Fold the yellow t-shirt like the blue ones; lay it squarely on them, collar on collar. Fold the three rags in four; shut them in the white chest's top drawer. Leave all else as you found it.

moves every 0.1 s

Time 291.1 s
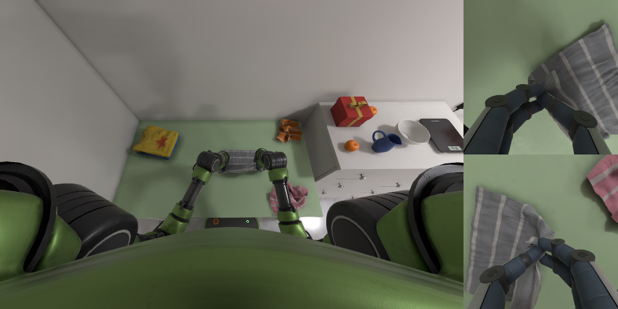C565 R535704331500600500538500408000t500493645i512505647m488504646e555653231 L484704327500600501565500576000t500503645i512495647m488499646e436654237 E500564

R500510485 L499513482
hold
L500501497500500500500
hold
hold
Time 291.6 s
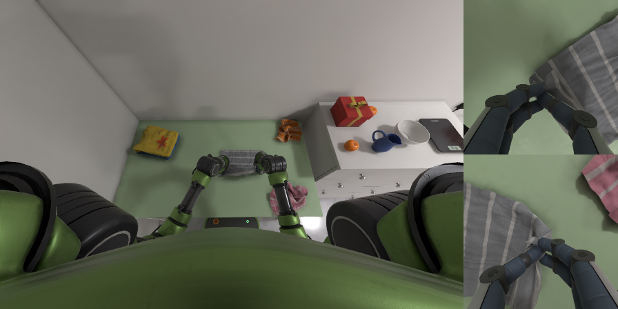C564 R535706329500600500538500408000t500493645i512505647m488504646e556653228 L484706325500600500566500575000t500503645i512495647m488499646e434654234 E500564

hold
hold
R500499501 L500499502
R500499503 L500498506500499500500
R501500507501501500500 L500496511500498500500
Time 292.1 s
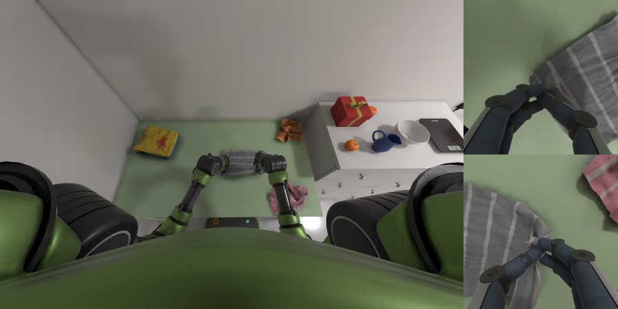C564 R535706330500600500538500408000t500493645i512505647m488504646e556653228 L484706326500600500565500576000t500503645i512495647m488499646e435654235 E500564

R501500510 L501495515500497500500
R501500513500502500500 L501495519500497500500
R501500514500502500500 L501496521500496500500
R501501515500502500500 L501497523500496500500
R501501516501502500500 L501498523500496500500
